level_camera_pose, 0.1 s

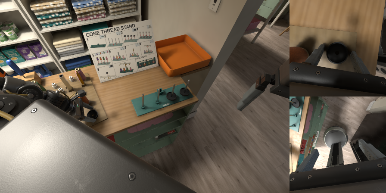R 272 255 133, 0 100 0, 87 0 -49, 110. L -283 639 345, 46 87 18, 37 0 -93, 72. Base. Head 29 54. Camera 1524, 0 81 58, 100 0 0
R568564283500600500587500451110 L429660336546587518537500407072 B500500500 E500500

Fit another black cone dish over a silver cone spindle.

L429660336546587518537500407032
